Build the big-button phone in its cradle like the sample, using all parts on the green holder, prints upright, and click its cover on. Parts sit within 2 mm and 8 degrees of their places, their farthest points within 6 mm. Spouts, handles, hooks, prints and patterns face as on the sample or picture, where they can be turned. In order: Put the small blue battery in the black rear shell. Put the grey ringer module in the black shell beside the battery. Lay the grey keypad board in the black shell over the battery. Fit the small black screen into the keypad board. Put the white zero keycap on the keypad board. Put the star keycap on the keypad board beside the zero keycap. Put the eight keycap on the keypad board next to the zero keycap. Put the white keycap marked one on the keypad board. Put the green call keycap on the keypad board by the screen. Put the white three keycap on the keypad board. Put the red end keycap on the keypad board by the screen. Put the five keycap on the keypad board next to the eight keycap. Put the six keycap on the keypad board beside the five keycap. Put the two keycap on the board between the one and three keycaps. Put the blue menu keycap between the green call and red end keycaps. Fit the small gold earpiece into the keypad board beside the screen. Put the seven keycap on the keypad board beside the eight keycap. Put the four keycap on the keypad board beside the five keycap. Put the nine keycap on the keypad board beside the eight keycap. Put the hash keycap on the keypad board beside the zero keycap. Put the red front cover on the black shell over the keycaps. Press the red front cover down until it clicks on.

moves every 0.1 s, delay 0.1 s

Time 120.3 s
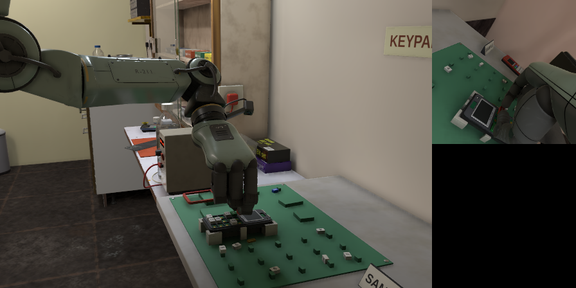C515 R509574414505599489530488405000t522541629i524568631m508554578r487550569e424505400

R500505498
hold
hold
R500500500
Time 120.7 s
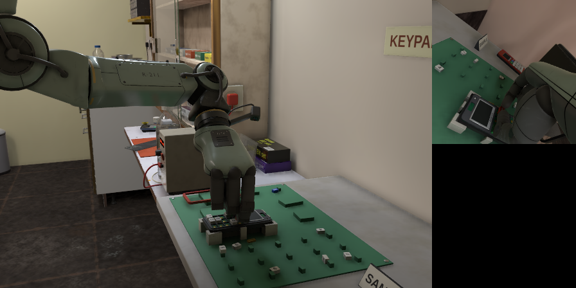C515 R509576413503599489524488404000t522541629i524568631m508554578r487550569e426505401

hold
R501501501500501500500
R501501502
hold
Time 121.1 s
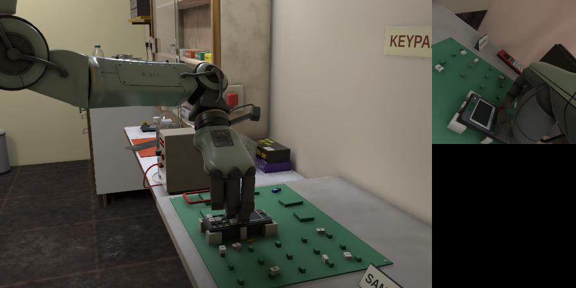C515 R509576413503599489523488404000t522541629i524568631m508554578r487550569e426505401

R500501500
hold
R500501500
R500501500
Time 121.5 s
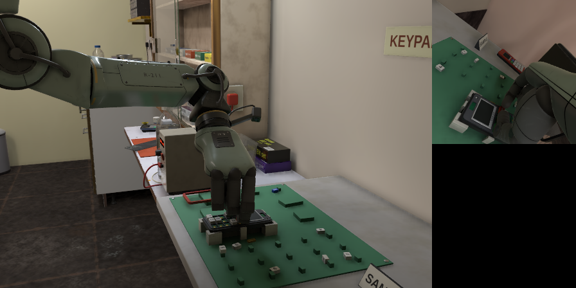C515 R509577413503599488523488403000t522541629i524568631m508554578r487550569e426505402

Ri500497498
Rt500501499i500499499
Rt500499500i500501500
hold
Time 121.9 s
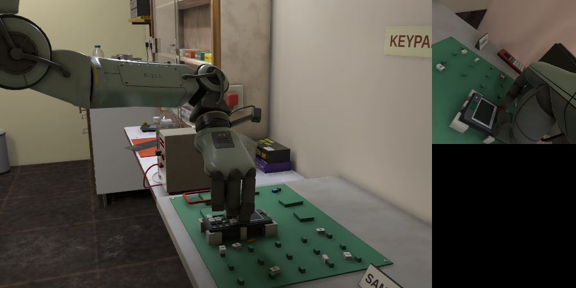C515 R509577413503599489523488403000t522541629i524568631m508554578r487550569e426505402

Rt500498500i500502500
Rt500496500i499506500m500499505r500499504
Rm500499508r500499506
Rr500499506
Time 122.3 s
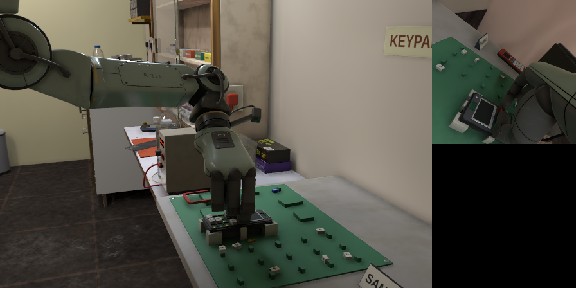C515 R509577413503599489523488403004t522539629i524571631m508553579r487550570e426505402

Rm500500503r500499504
R500499500
R500497500
R500495500i500500499m500500501r500500501
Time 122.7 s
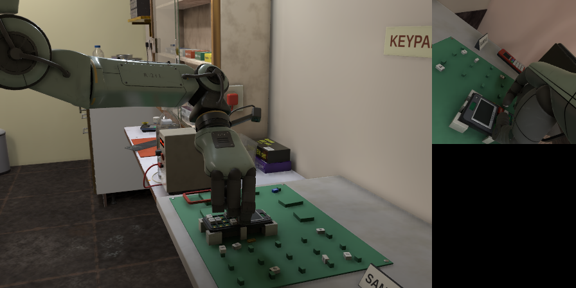C515 R509577413503599489523488403007t522537629i524574631m508553586r487549576e426505401

R500495500t500501500m500500502r500500502
R500497500m500500502r500500502
Rm500500502r500500502
Rt500501500m500500502
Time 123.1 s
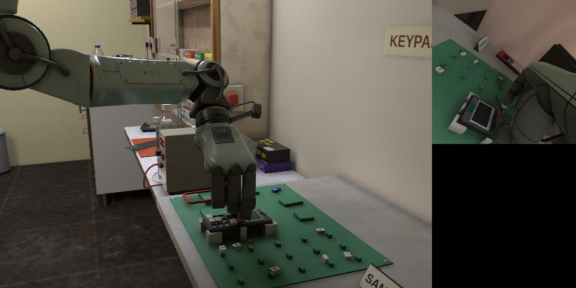C515 R509575413503599489523488403007t522538629i524574631m508553587r487548578e426505401

hold
R500499500t500499500
R499499499500495502500t500499500
R499500497500490504500
R499500494500486505500
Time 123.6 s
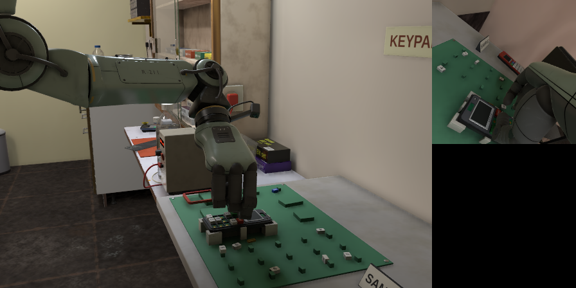C515 R509575413501599489528489405007t522538629i524574630m508552589r487548579e425505401

R499499494501484504500
R498500494501483504500
R499500494500483504500
R499500494500483504500
